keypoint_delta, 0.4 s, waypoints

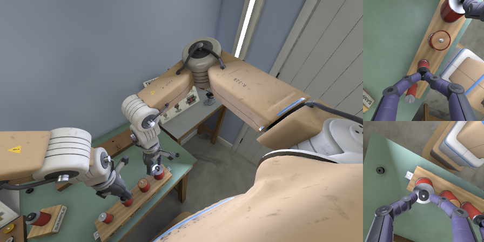R -104 500 242, 1 100 0, -34 1 -94, 21, tips 0 -19 146, 0 18 147. L -214 499 134, 0 100 0, 96 0 -29, 4, tips 0 8 146, 0 -12 147. Base. Camera 611, 0 69 73, 100 0 0

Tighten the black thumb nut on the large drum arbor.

R500501501494500485505499513t500507500i500491500 L500502499526500490473500506t500516499i500488499 B500500500
